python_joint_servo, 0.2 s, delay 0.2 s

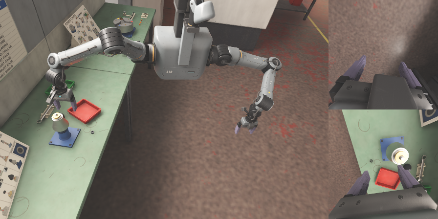R joints 133 16 105 103 52 34 -27, 283 -646 1151, 0 0 -100, -14 -99 0, 78. L joints -10 82 -11 119 -75 -18 116, 298 444 917, 0 0 -100, 0 -100 0, 94. Torso joints 498. Base. Camera 1147 -259 2043, -68 12 -72, 9 99 8
right.servo_j([2.324, 0.280, 1.830, 1.800, 0.913, 0.591, -0.470])
right.gripper.move(0.078)
left.servo_j([-0.180, 1.423, -0.193, 2.073, -1.306, -0.306, 2.033])
left.gripper.move(0.094)
torso.move(0.498)
base.move(0.000, 0.000, 0.000)

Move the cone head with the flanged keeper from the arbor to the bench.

right.servo_j([2.339, 0.485, 1.922, 1.559, 0.810, 0.674, -0.145])
left.servo_j([-0.181, 1.423, -0.194, 2.071, -1.306, -0.307, 2.031])
torso.move(0.499)
